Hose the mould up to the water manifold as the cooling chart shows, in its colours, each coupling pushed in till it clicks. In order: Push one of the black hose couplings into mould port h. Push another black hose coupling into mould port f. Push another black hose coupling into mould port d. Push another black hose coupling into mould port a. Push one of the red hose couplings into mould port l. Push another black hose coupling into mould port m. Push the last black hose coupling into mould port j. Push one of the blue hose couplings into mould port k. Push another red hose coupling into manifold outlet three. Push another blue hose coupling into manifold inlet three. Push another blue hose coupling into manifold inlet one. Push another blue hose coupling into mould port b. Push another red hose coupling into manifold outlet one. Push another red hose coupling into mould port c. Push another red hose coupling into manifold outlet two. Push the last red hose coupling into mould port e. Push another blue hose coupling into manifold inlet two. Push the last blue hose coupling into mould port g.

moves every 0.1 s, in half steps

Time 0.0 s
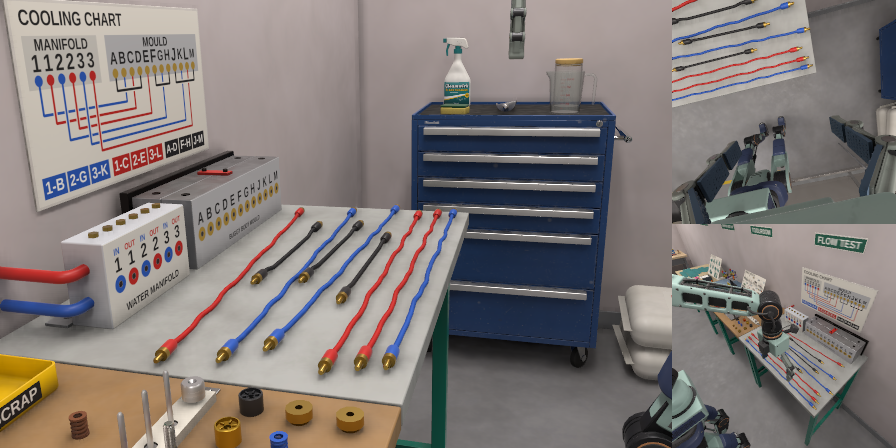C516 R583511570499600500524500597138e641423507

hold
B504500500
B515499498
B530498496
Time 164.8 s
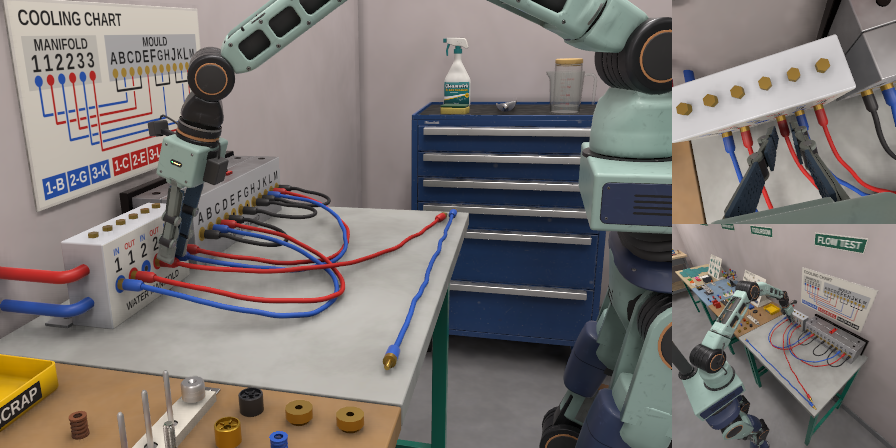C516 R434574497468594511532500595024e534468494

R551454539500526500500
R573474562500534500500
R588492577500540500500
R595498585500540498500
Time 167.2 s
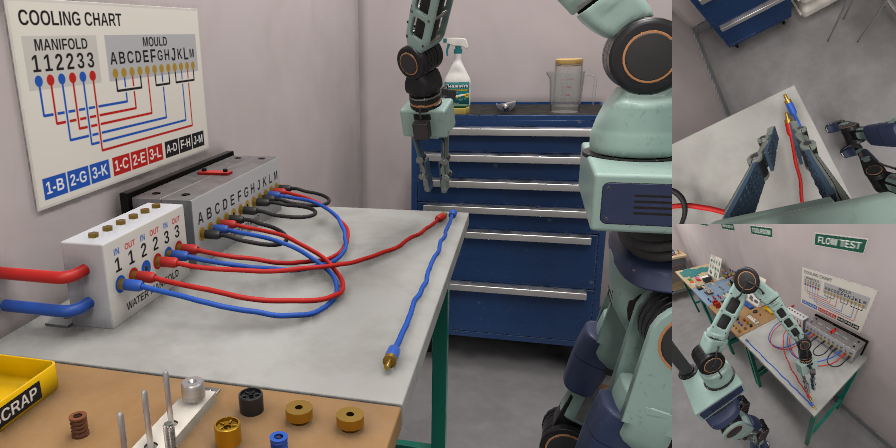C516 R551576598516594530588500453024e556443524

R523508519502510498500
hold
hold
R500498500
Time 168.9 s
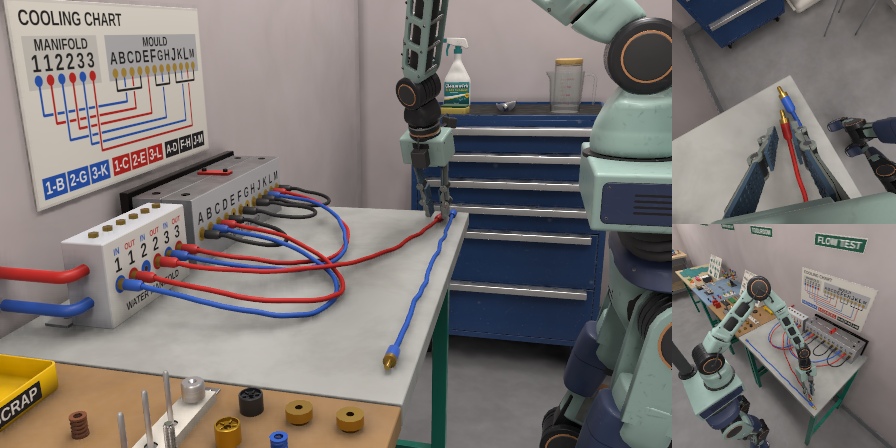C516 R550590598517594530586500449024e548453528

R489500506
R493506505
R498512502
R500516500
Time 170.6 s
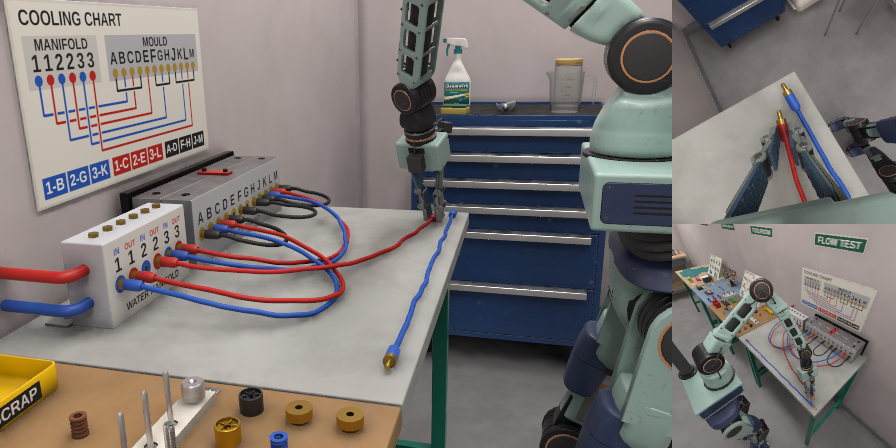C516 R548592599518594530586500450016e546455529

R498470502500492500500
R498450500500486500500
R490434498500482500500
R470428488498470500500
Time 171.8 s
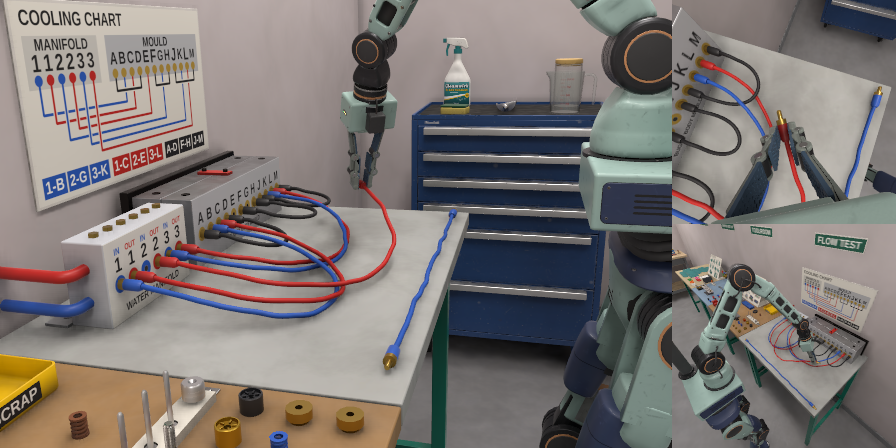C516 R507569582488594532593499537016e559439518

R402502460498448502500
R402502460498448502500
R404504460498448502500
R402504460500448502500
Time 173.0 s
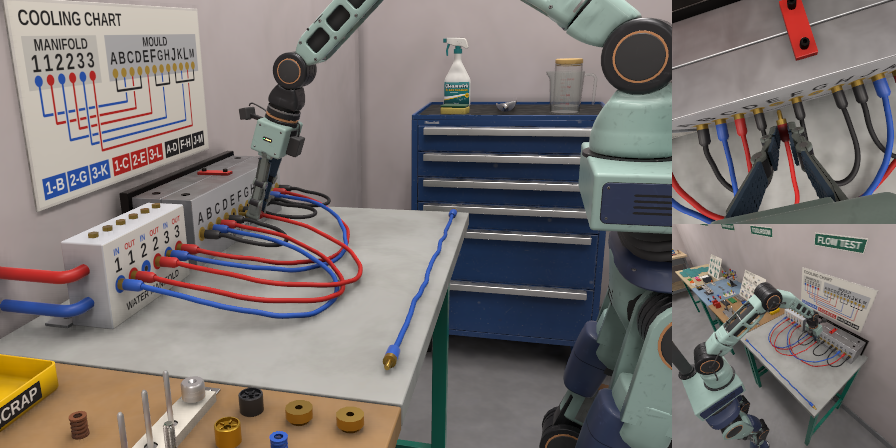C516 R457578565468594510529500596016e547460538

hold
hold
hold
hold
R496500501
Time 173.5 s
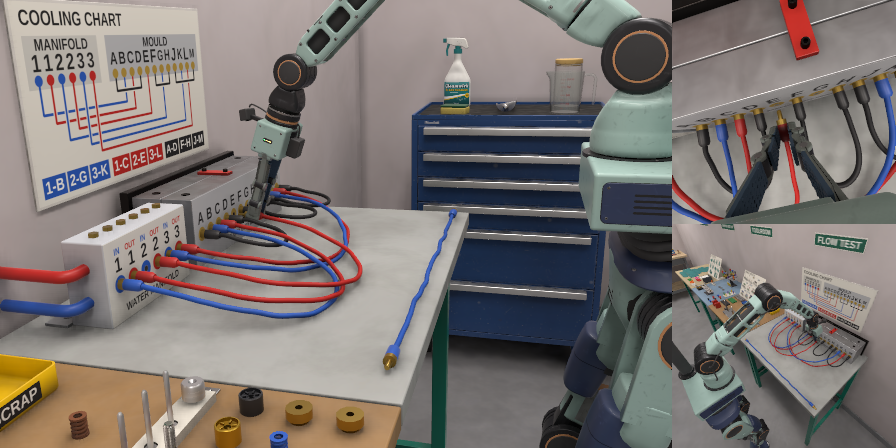C516 R457579565467594510528500596016e546460538

R489498502
R487498503
R487498503
R487500503
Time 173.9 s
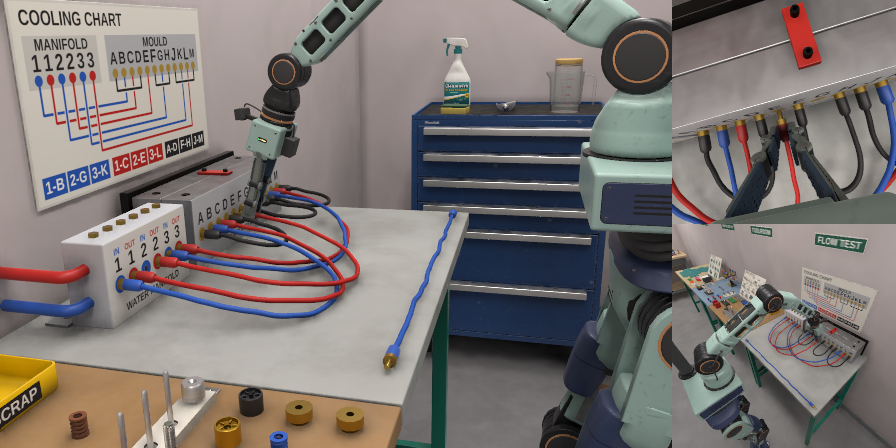C516 R454579566467594510528500596016e545462538

R487500503
R491500502502500502500
R495500503502500502500
hold
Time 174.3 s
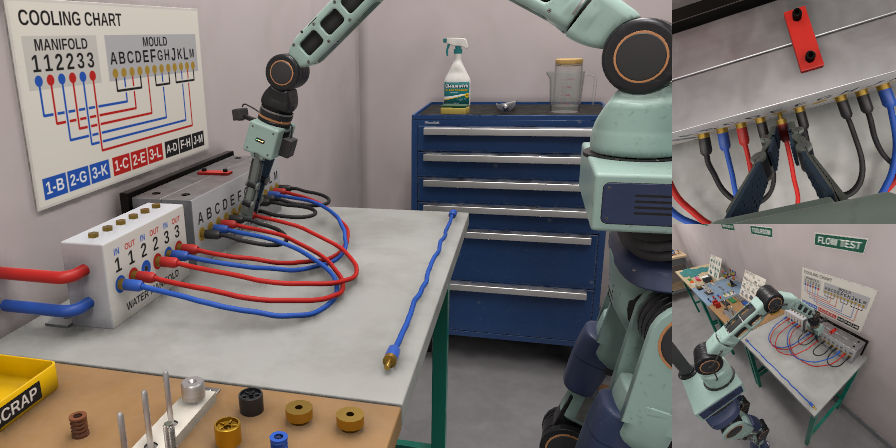C516 R454579566467594510528500596016e545463538

hold
R485498505
R476496507502500502500
R472496509
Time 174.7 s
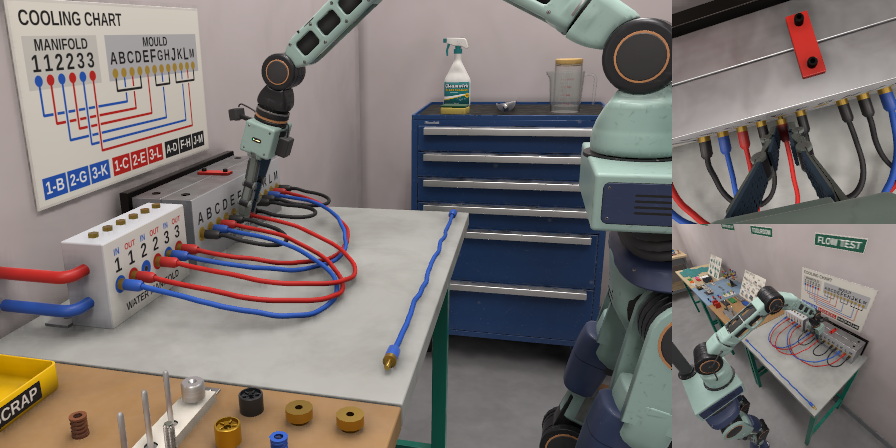C516 R452579566467594510528500596016e544464539

R472494509501500504500
hold
hold
R489498504
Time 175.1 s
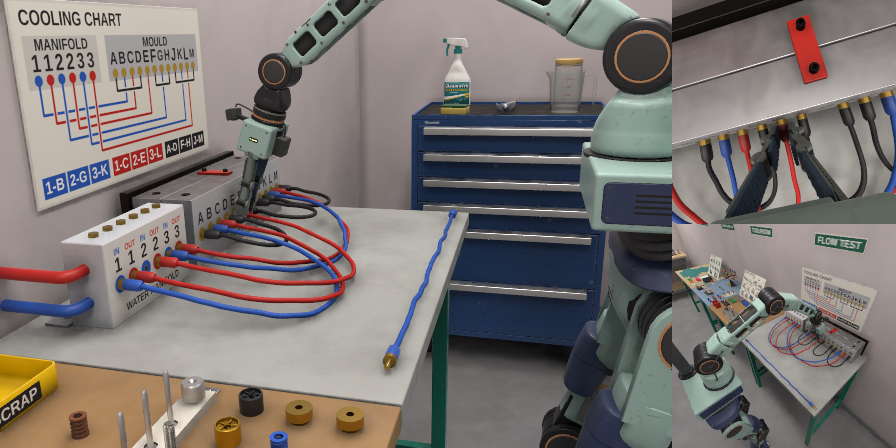C516 R451579567468594509528500596016e543466539

R496500501501500504500
R502500500
R504500499500502500500
R506500499
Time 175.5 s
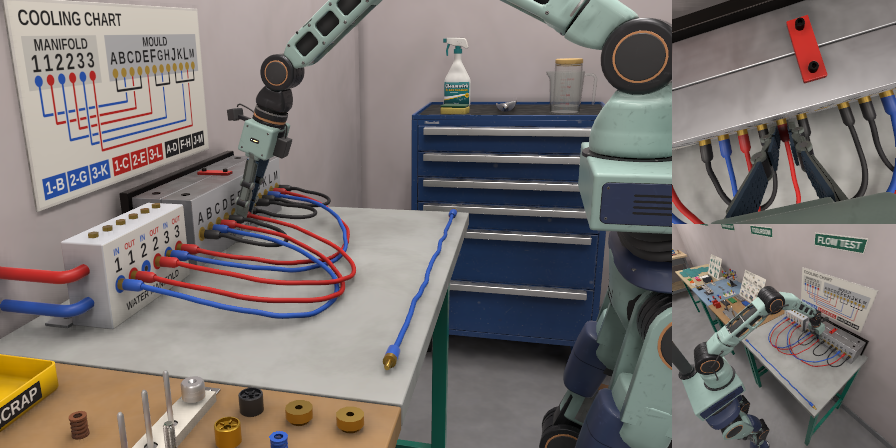C516 R451579567467594510528500596016e544464539

hold
hold
R506500499500500498510
R506500499500500498508
hold
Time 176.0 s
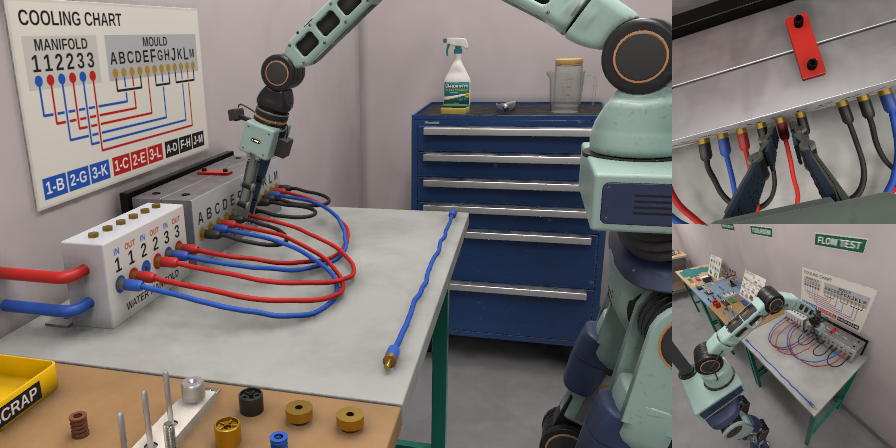C516 R452579567467594510528500596024e544464538

hold
R500494498500498500500
R502478498500496500500
R510462490500490500500
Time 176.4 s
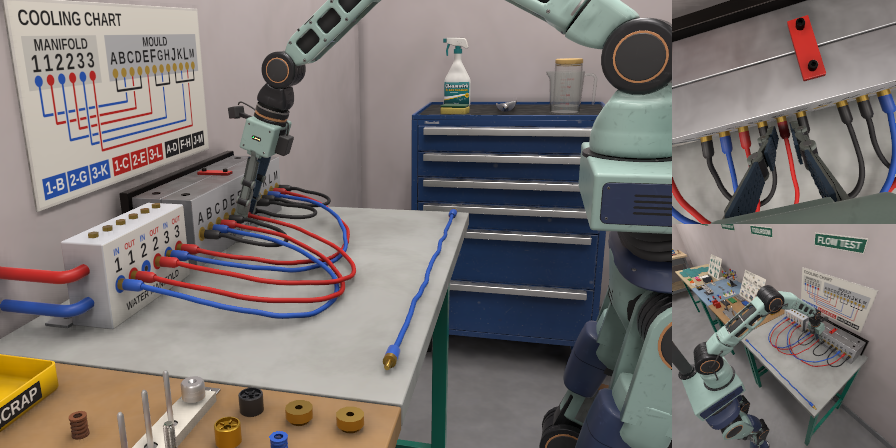C516 R452577566467594510527500596024e545463539

R520450473500484500500
R533456448498476500500
R543474417498466500500e543450501
R552492396500462500500e540456496
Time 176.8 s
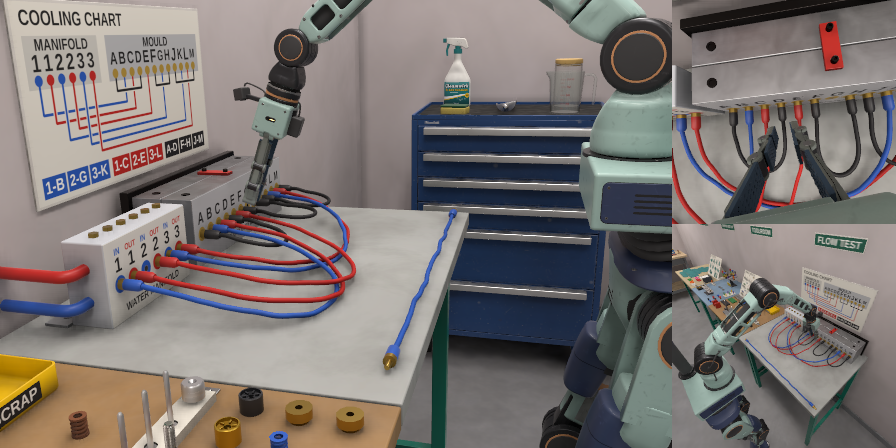C516 R459568555465594503508500600024e553452538

R554498386500460500500
R556500385498460498500
R556500385498458498500
R554500386498460498500
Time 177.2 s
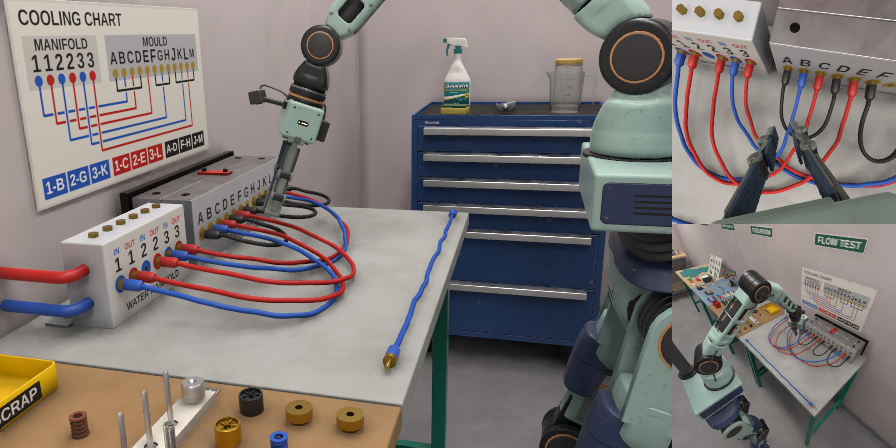C516 R471568530466594493478499597024e560444535

R554500385498460498500
R557500383498458500500
R556502385498458500500
R556500387498460500500
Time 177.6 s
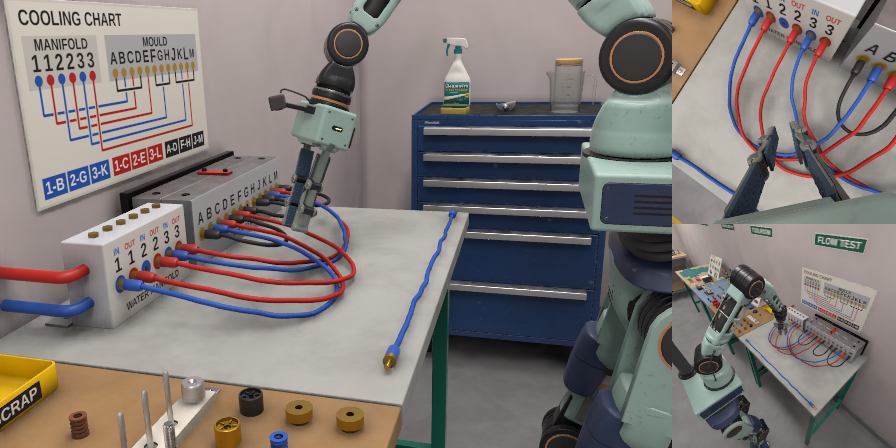C516 R484568504470594483449499586024e563440531

R556500385498460498500
R556500385498460498500
R556502385498458498500
R556504385498458500500
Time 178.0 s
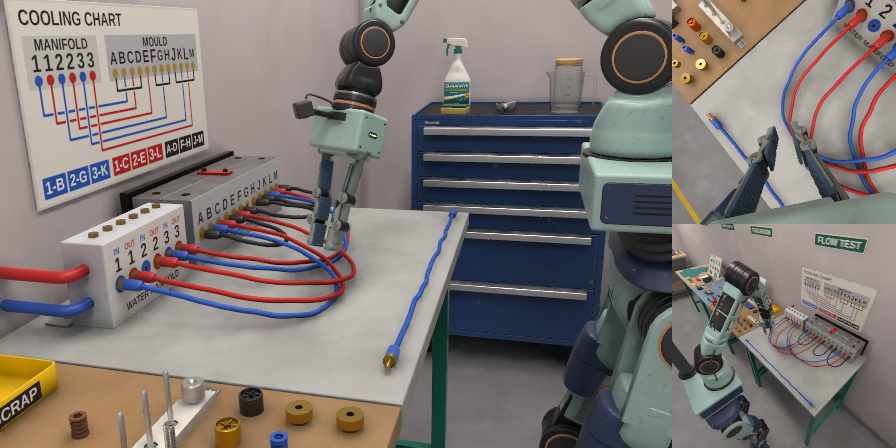C516 R496568479477594475425499566024e563438525

R556508387498460500500
R556516387498462500500
R555526393498462498500
R548528404500466498500
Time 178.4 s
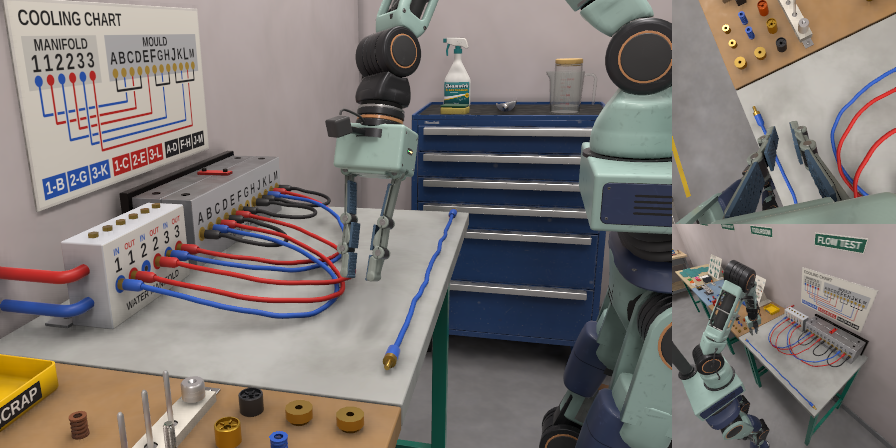C516 R508572454486594469409500541024e558440517

R539526420500472500500
R531520439498478500500
R521514459498484500500
R511508476500490500500
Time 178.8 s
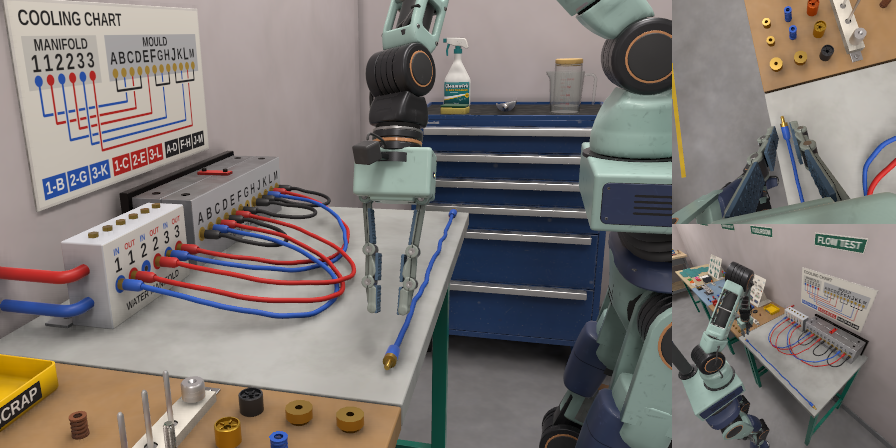C516 R515577440492594467403500524024e552443509

R506504489
hold
hold
hold
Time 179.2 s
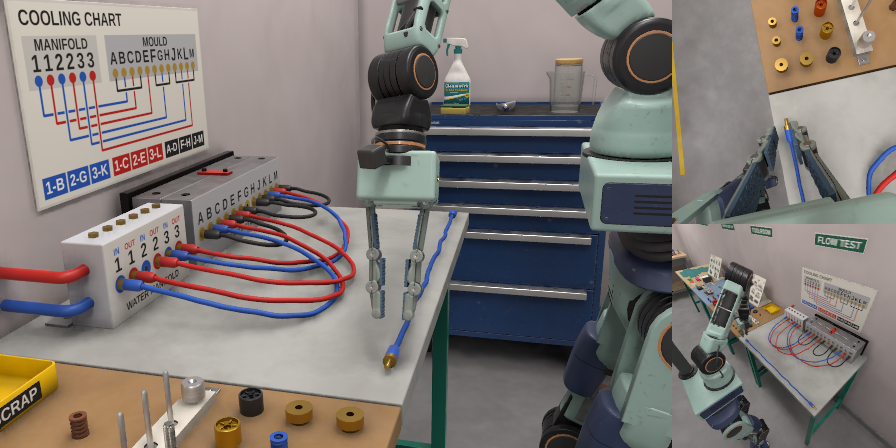C516 R516577438493594467403500522024e552444508

hold
R499510504498502500500
R500524508
R500538512500504500500
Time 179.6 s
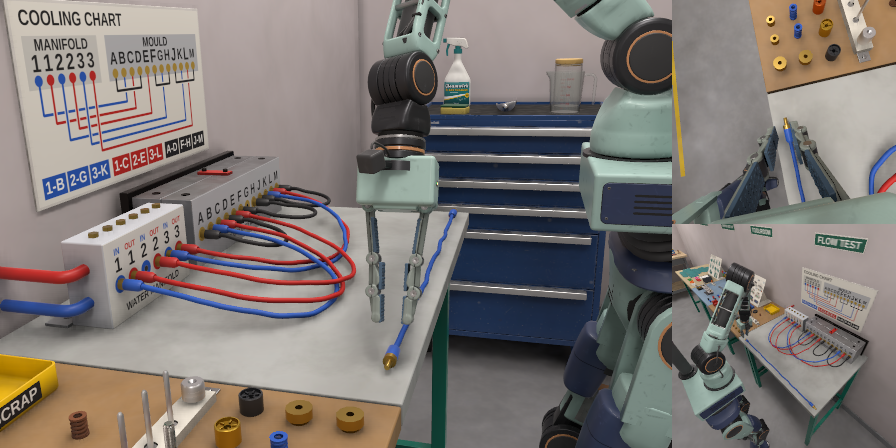C516 R516580439493594466403501523024e550445508

R500546512502506500500
R502548511502506500500
R503542507
R501532504
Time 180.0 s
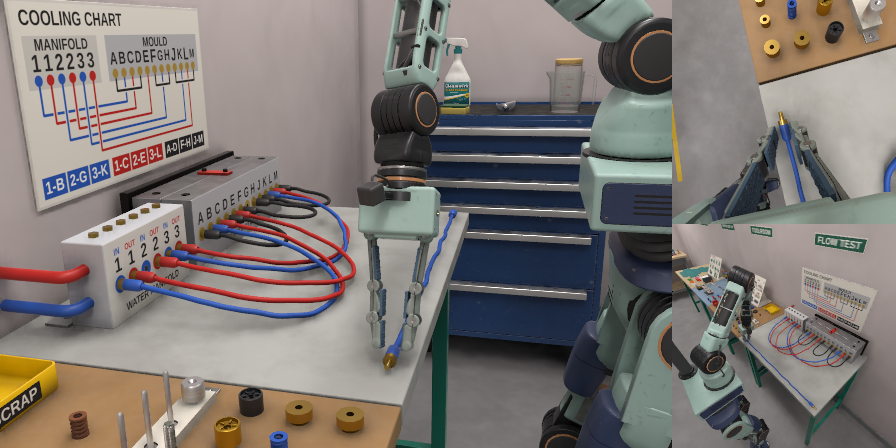C516 R516590441491594467404500527024e546449503

R500522502
R500512500
hold
R500506500500500500500
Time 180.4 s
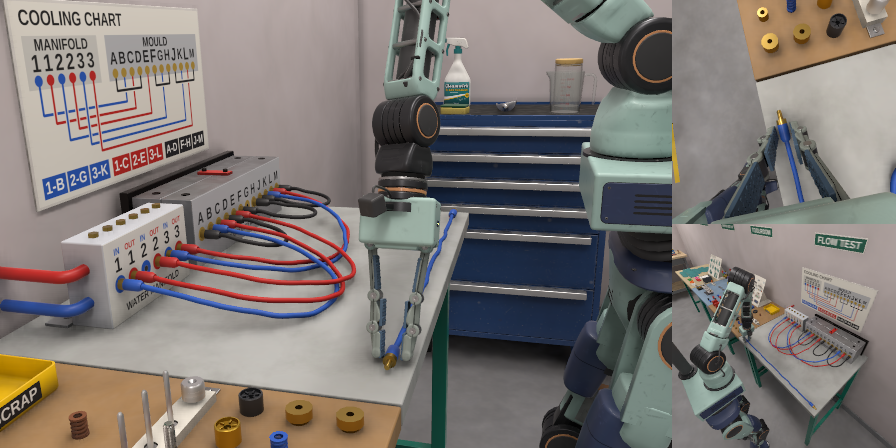C516 R516592442491594467404500527024e545451502

hold
hold
R500504500
R500502500500500500490
R500500500500500500490
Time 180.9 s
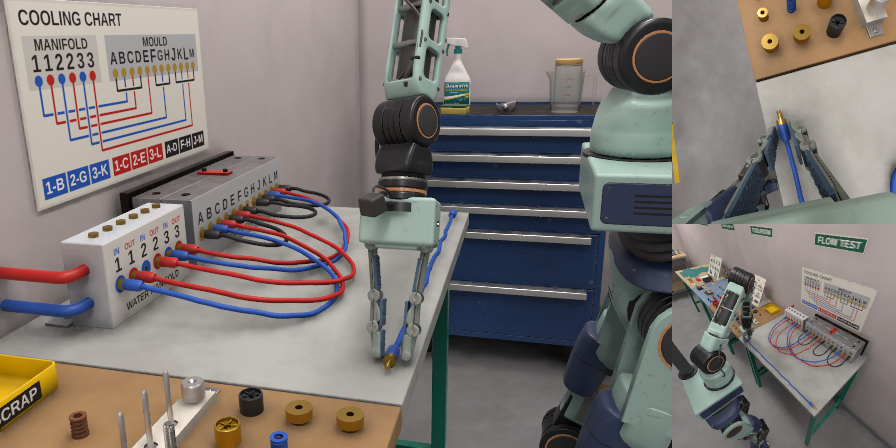C516 R516592442491594467404500527024e545451502

R500500500500500500490
R500500500500500500483
hold
hold
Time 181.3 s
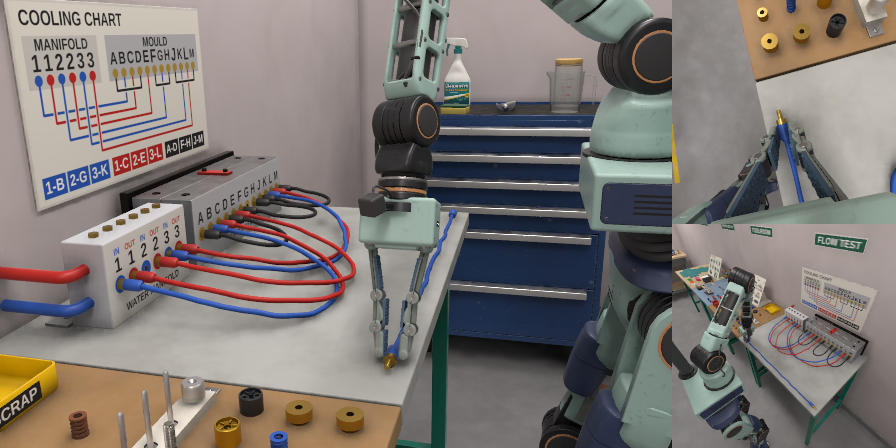C516 R516592442491594467404500527016e545451502

R500498500
R500486498500502500500
R500470500500506500500
R498450502500512500500
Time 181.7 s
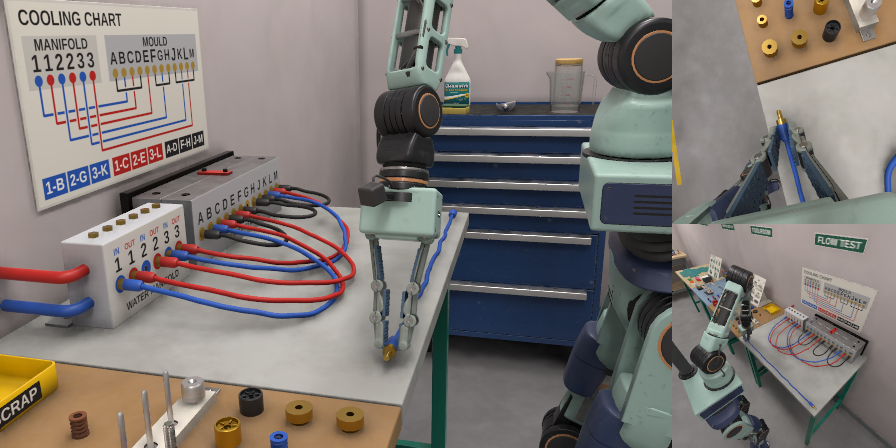C516 R516588442489594467405500530016e547448502

R491434506500518500500
R468430518500530498500
R442434533500542498500
R417450544500548500500
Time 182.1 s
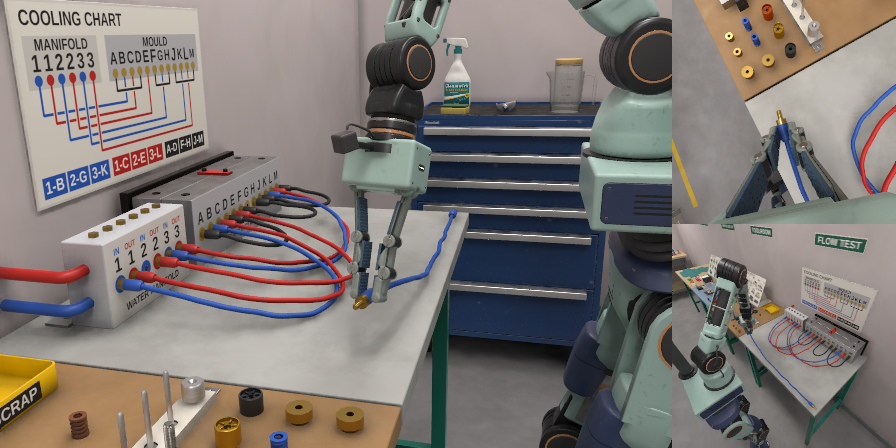C516 R507573447482594471416500554016e557439505

R406468552500550500500
R401484555500550500500
R398490559502552500500
R401496557502552500500
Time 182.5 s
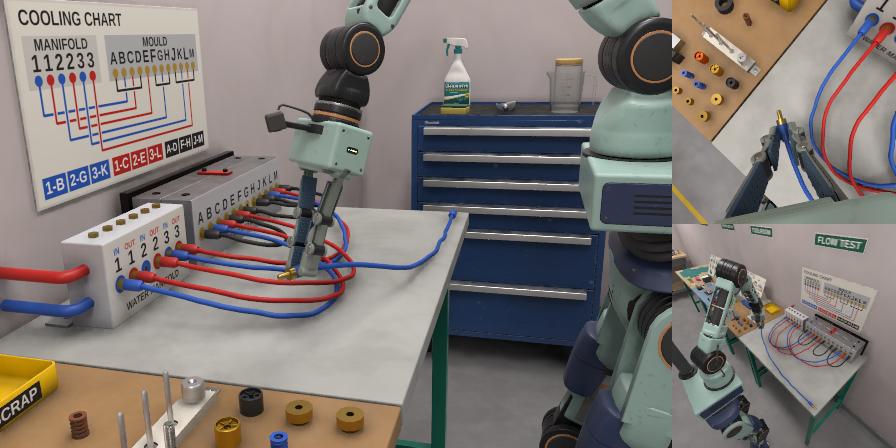C516 R485569459474594480443501582016e556439504

R403500558502552502500
R402504560504552503500
R403504558504552503500
R401504557502552500500
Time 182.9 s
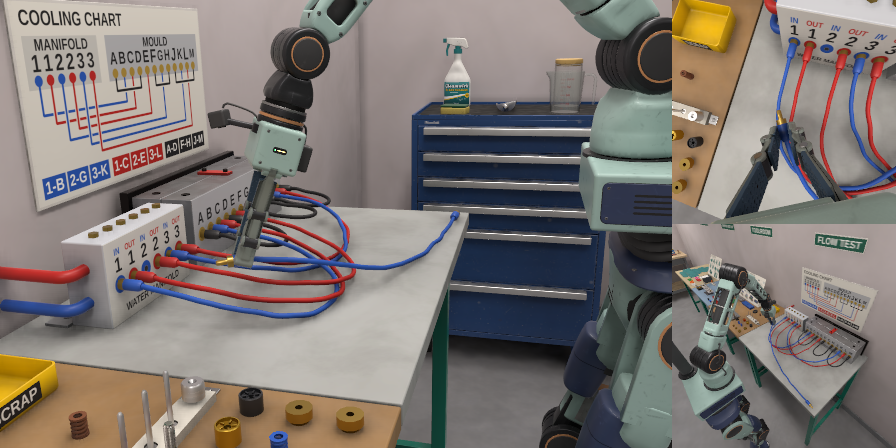C516 R464570472468594493479500598016e550445497

R403504556502552500500
R405506556502552502500
R412510549502546502500
R425524540502538502500
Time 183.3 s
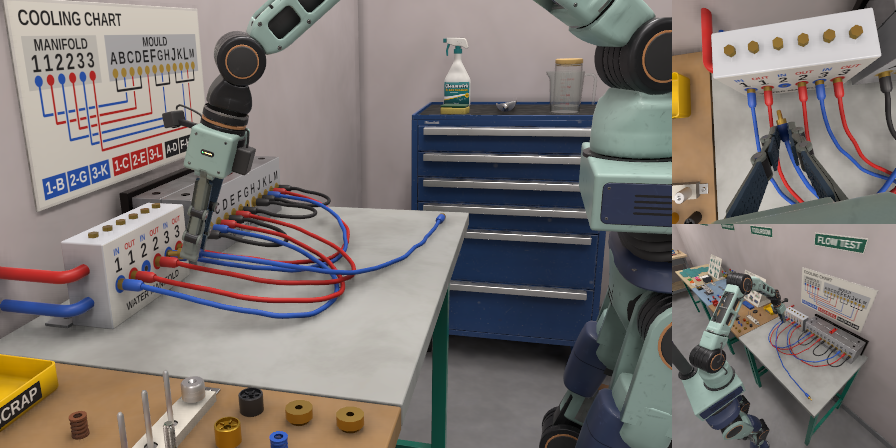C516 R445571483468595504512500599016e540458492

R444538525502528502500
R465538513502518502500
R478530506502510502500
R489516504
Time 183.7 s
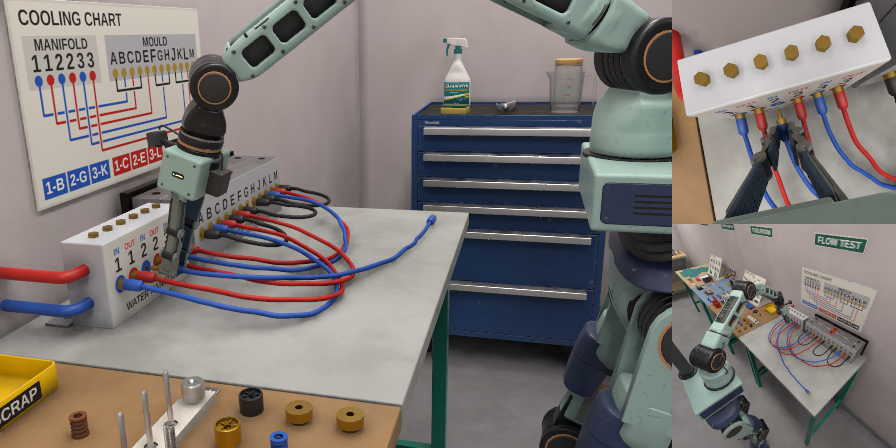C516 R436579487469594510528500596016e534469489

hold
R502500500
hold
hold
hold
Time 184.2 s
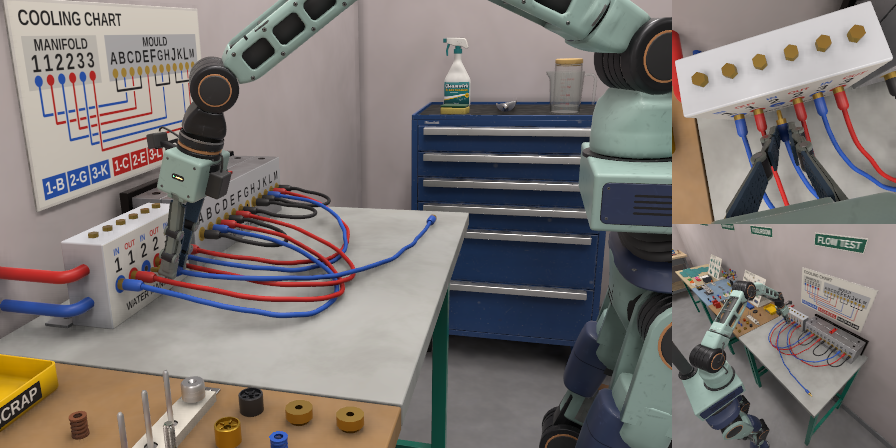C516 R436579487468594509528500596016e533470488

R496500501500500502500
R491502502501502504500
R489502504
R487500503
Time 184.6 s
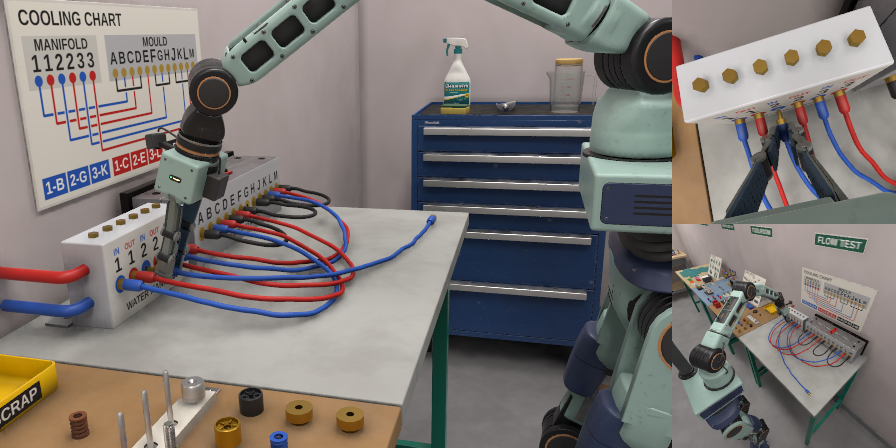C516 R434579487467594510529500596016e533470488

R487500503
R487500503
hold
hold
hold
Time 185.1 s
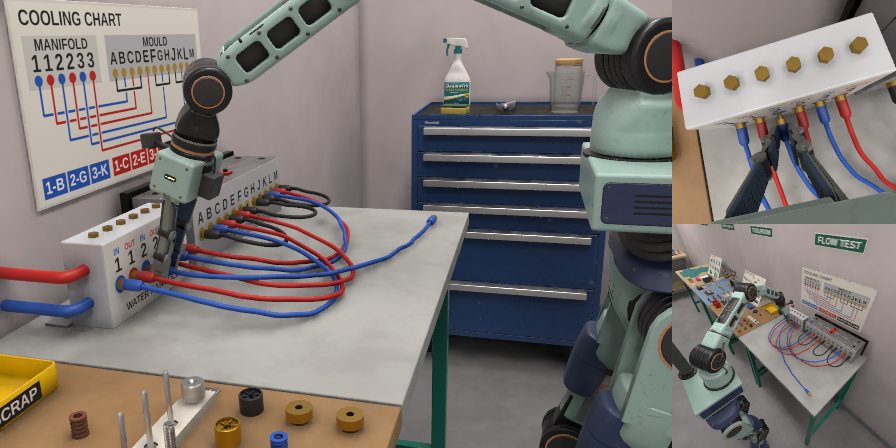C516 R432579488467594510529500596016e532472489

R485498503500500502500
R476496505
R470496508
R472494509501500504500
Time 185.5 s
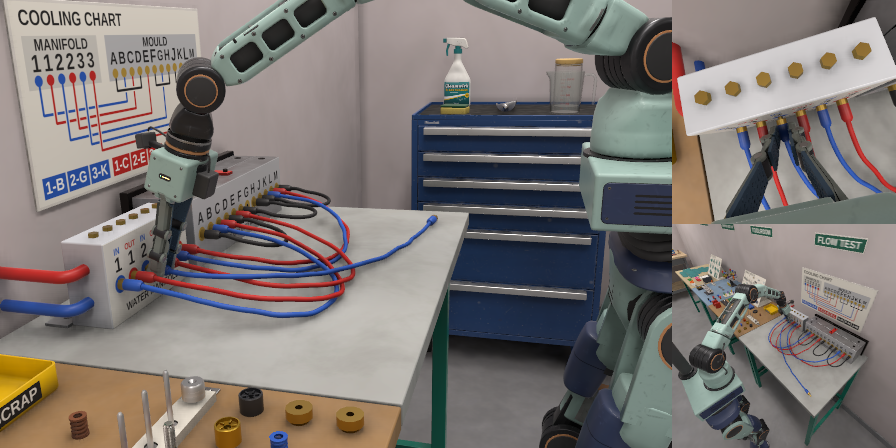C516 R431579488468594510529500596016e531475490

hold
hold
R489498502
R496500501499500504500
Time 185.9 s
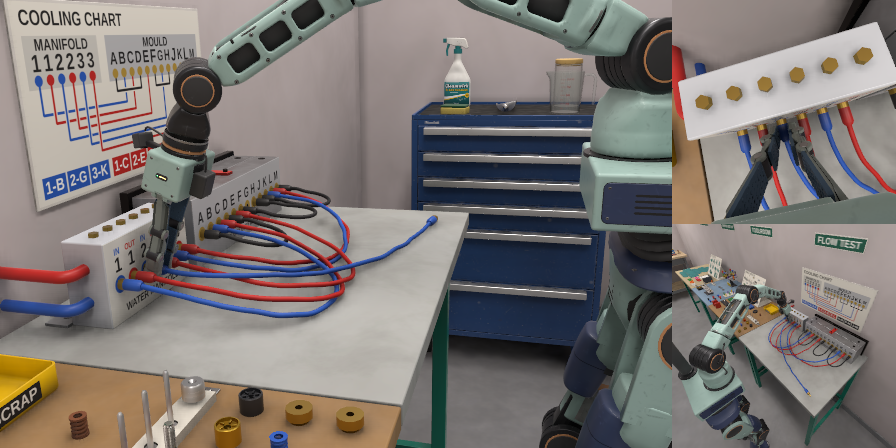C516 R430579489468594510529500596016e531476490

R502500498
R506502499
hold
hold
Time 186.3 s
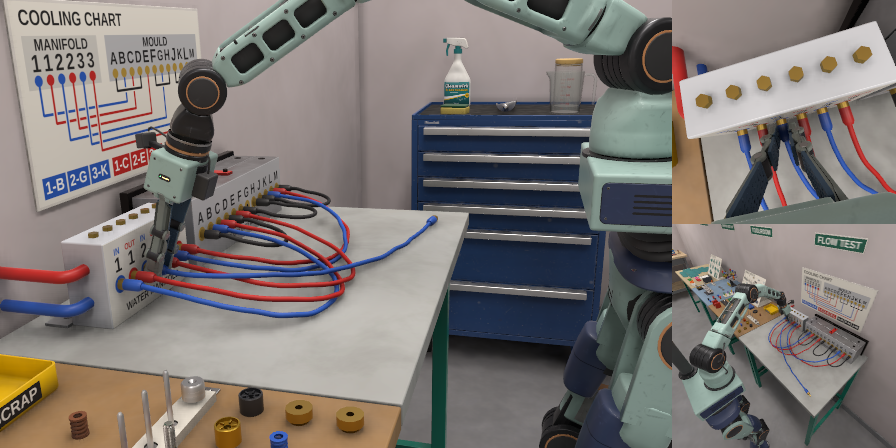C516 R430579489466593510528500596016e531474489

R504500499500500498510
R504500499500500498507
R502500498
hold
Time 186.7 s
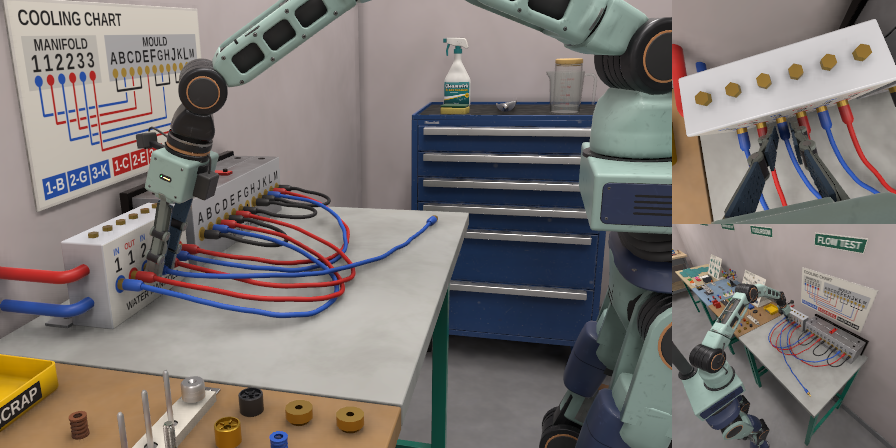C516 R431579488466594510528500596023e531474489

R500498500
R502484498500502500500
R508470500500506500500
R522456511500514500500e516462499
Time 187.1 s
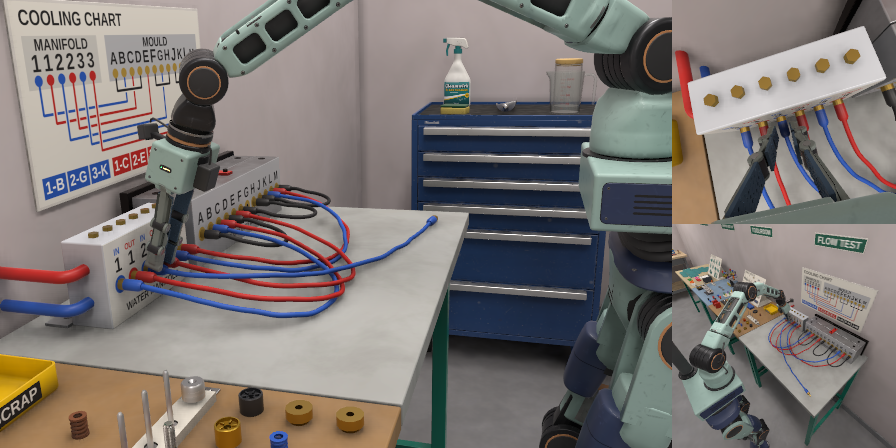C516 R432575489467594511532500595023e533471489

R538450526500522498500e528446502
R559464549500530500500
R581484572500536500500
R591496582500538498500
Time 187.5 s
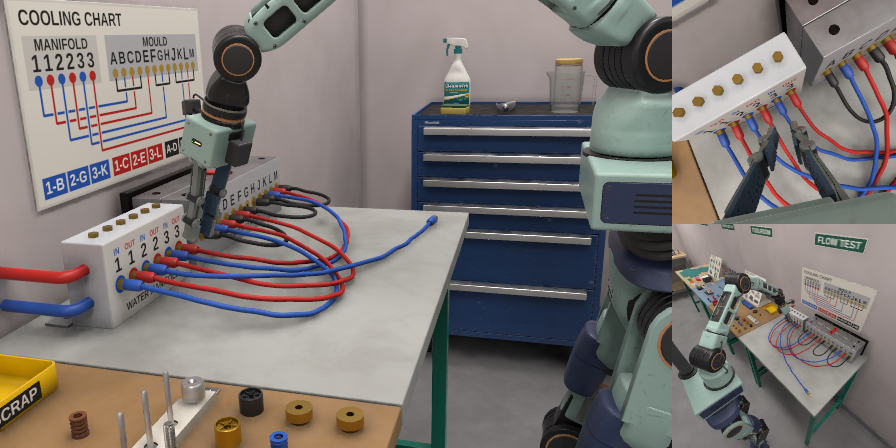C516 R447568501470594518553501585023e540458489

R591498586500538498500
R593500586500540498500
R595500587500540498500
R593498584500540498500
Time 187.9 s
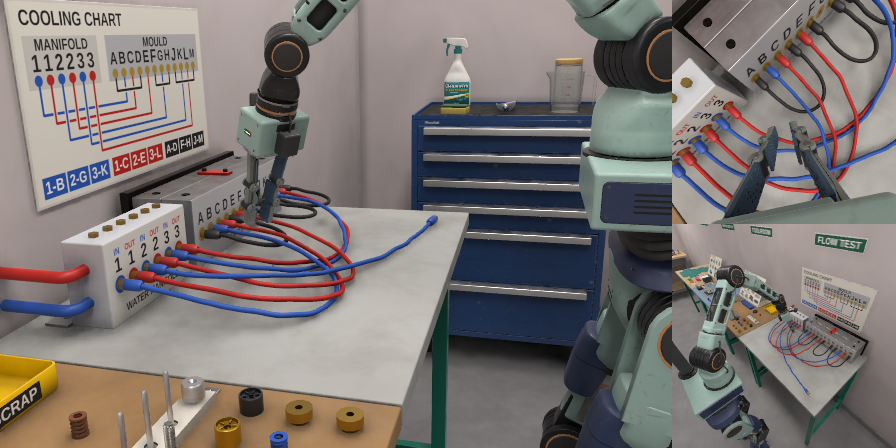C516 R468568520477594526576501565023e549447490

R593500586500540498500
R593500586502540498500
R594500589502540498500
R595500587500538498500
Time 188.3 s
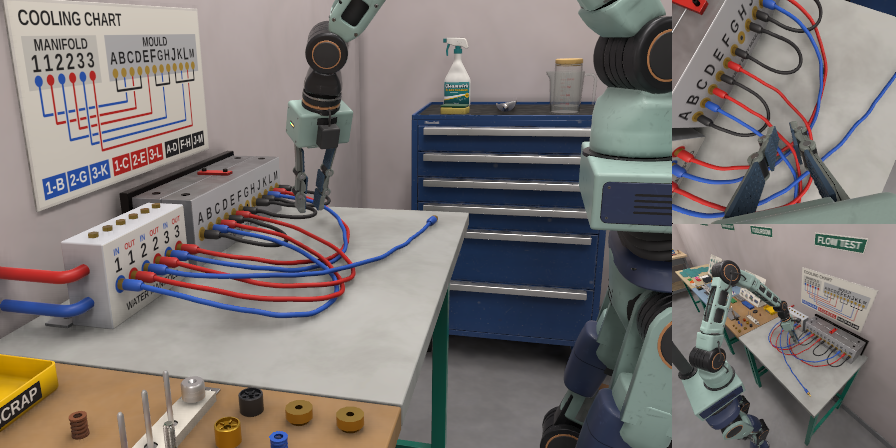C516 R488568539486594532592501539023e554442492

R595500587500538498500
R593500586500540498500
R595500587500540498500
R593500586500540498500
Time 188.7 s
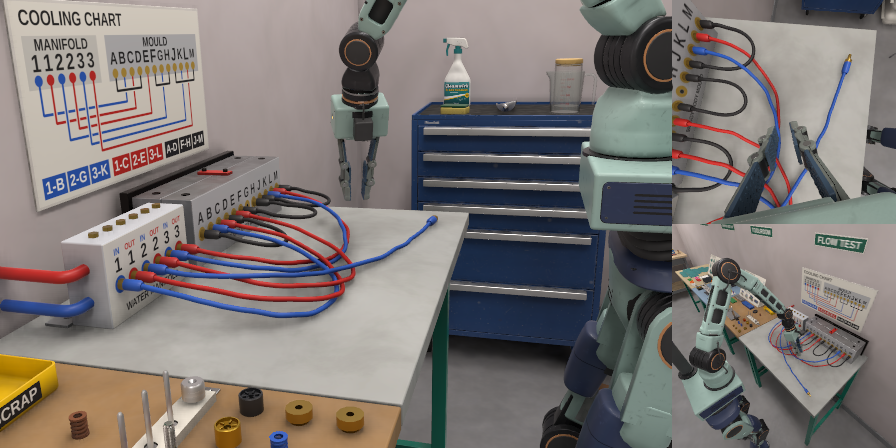C516 R509568558496594534599501510023e558438497

R593500584500540498500
R595506585500538498500
R593514584500538498500
R590522582502538498500
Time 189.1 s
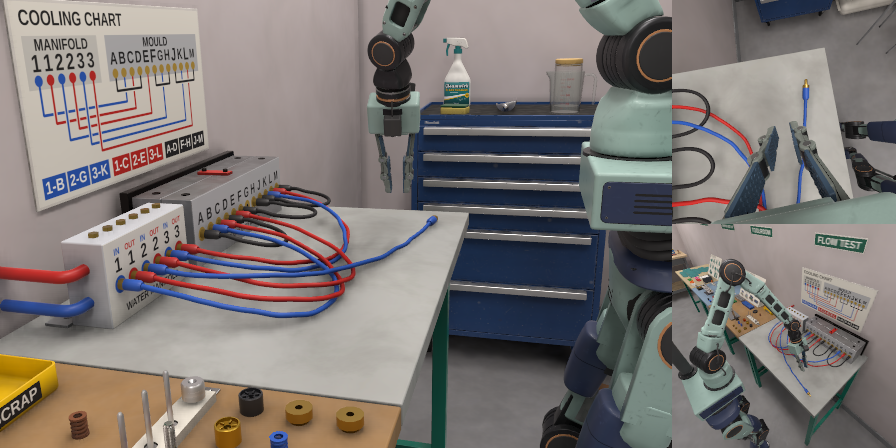C516 R530571577507594533598500480023e558438506

R584528576502536500500
R572526566500530500500
R561522553500524500500
R543516539502518500500
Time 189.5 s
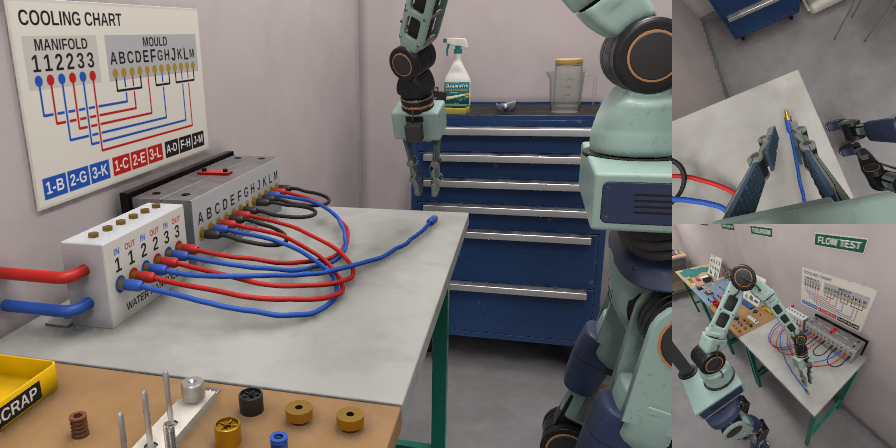C516 R545576591513594531591500459023e555442517

R530510524502512498500
R514504513500506498500
hold
hold
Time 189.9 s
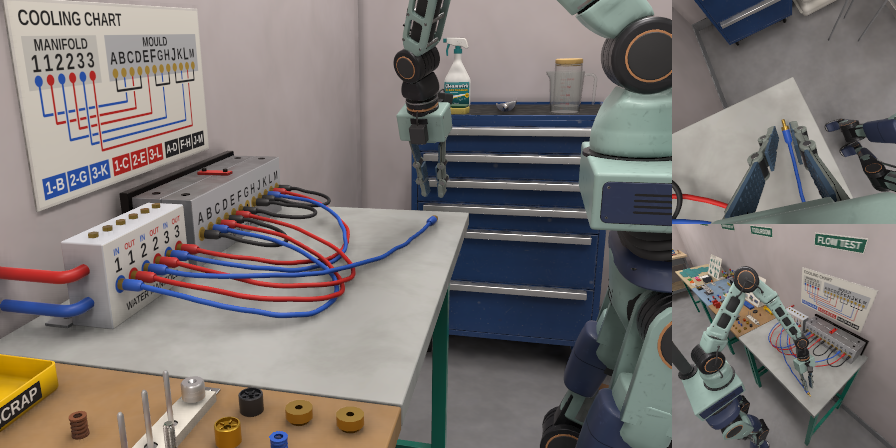C516 R548577593515594530590500456023e554443520

hold
hold
R498512498
R497526493
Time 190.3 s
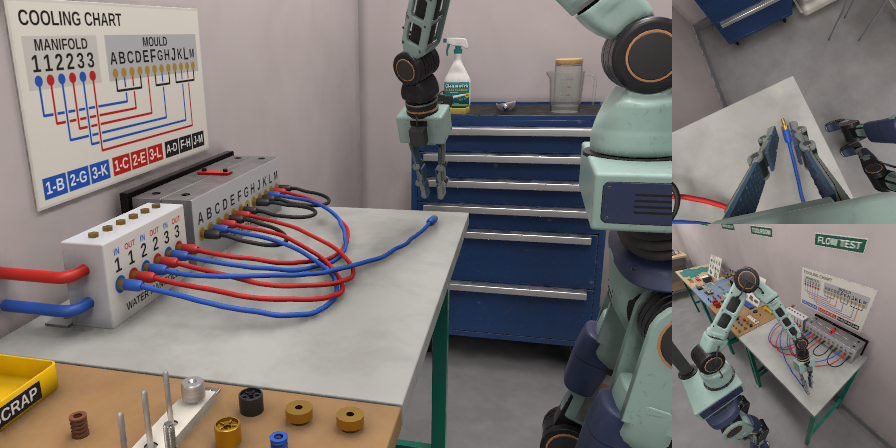C516 R547579593515594531590500456023e553444520

R494538491
R494546491500498500500
R493548493
R495544495
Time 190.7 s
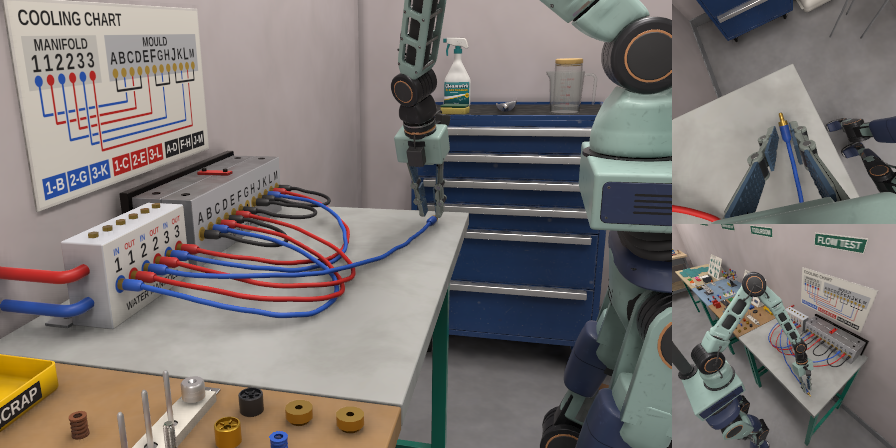C516 R546588591516594531590499456023e548450522

R498534498
R500524500
hold
R500506498
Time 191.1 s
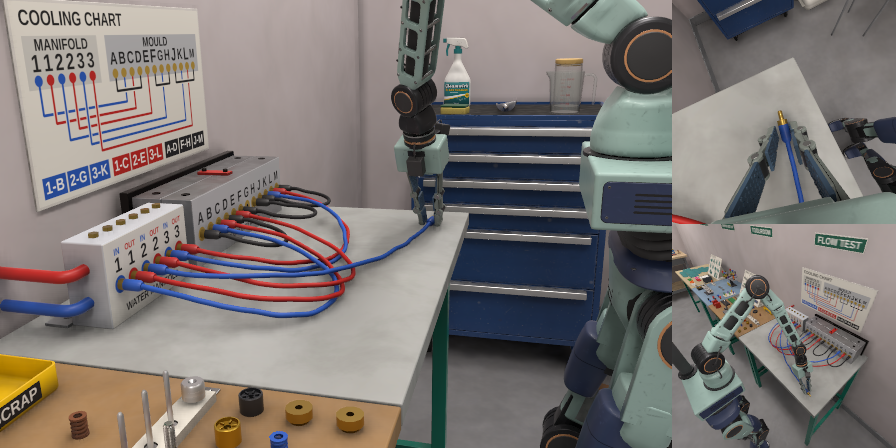C516 R546592591515594531590500456023e546453524

R500506498
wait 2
R500504498
R500502500498500500490
R500502500500500500490
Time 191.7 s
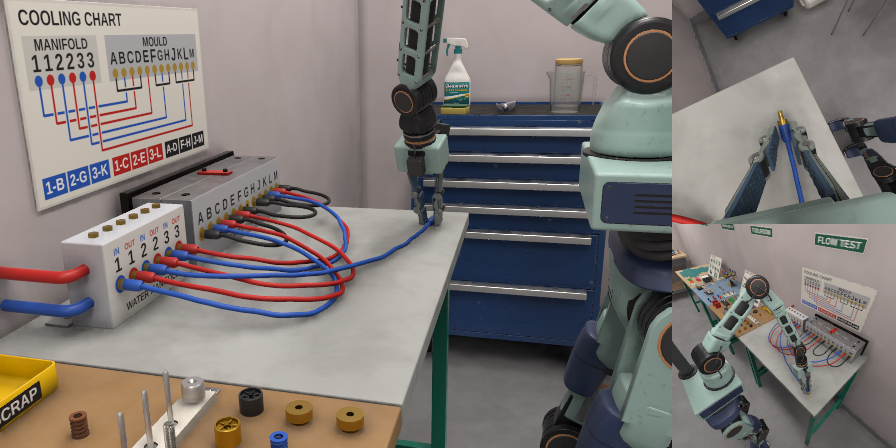C516 R546592591515594531590500456017e546453524

R500502500500500500479
hold
R502498498
R502486498500496500500
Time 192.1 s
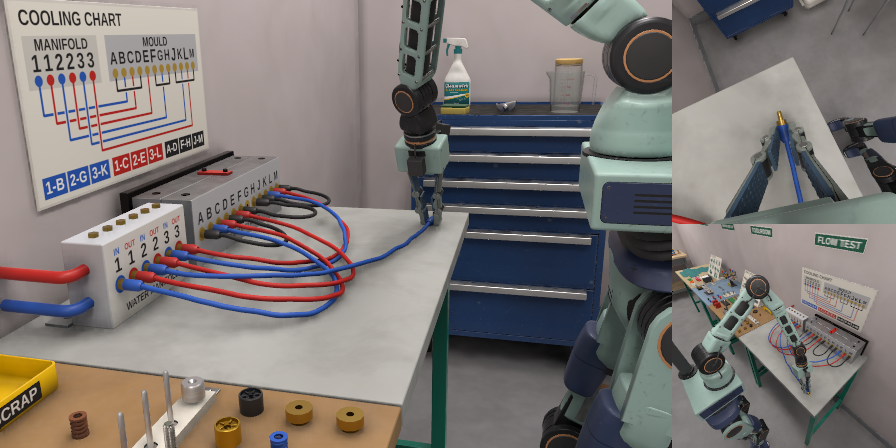C516 R546592591515594531590500457016e546453524

R498466500500492500500
R496444499500486500500
R488428500500478498500
R462428496498466498500
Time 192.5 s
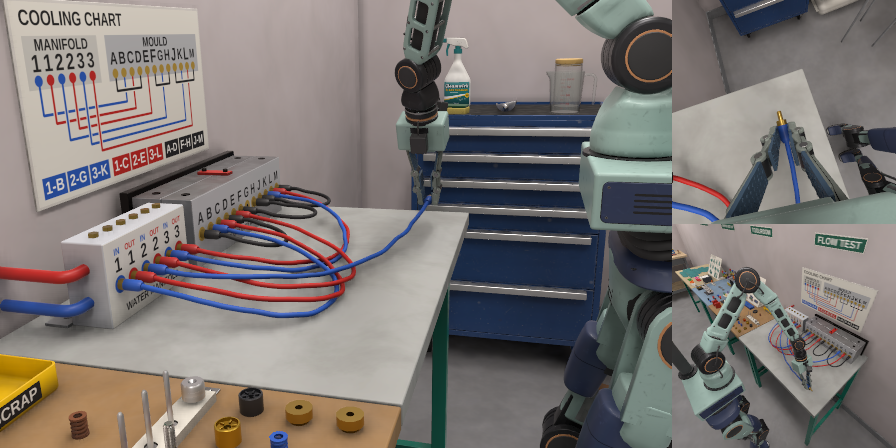C516 R544579591510594533596500470016e553444520

R435438491498454500500
R414454491500448500500
R402470488500446500500
R399484485500446500500
